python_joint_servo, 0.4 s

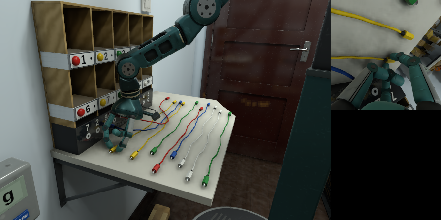R joints -50 33 26 -8 -65 -50, 336 386 11, -12 51 -85, -20 83 52, 28, tips 0 29 107, 17 10 153, -16 9 153. Torso joints 819. Base. Camera -150 751 353, 60 -72 -35, -76 -65 4
arm.servo_j([-0.881, 0.583, 0.454, -0.133, -1.131, -0.864])
arm.gripper.move(0.028)
arm.move_thumb(0.000, 0.029, 0.107)
arm.move_index(0.017, 0.010, 0.153)
arm.move_middle(-0.016, 0.009, 0.153)
torso.move(0.819)
base.move(0.000, 0.000, 0.000)

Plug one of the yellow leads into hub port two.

arm.servo_j([-0.885, 0.562, 0.504, -0.133, -1.165, -0.864])
arm.gripper.move(0.030)
arm.move_index(0.017, 0.010, 0.152)
arm.move_middle(-0.018, 0.010, 0.152)
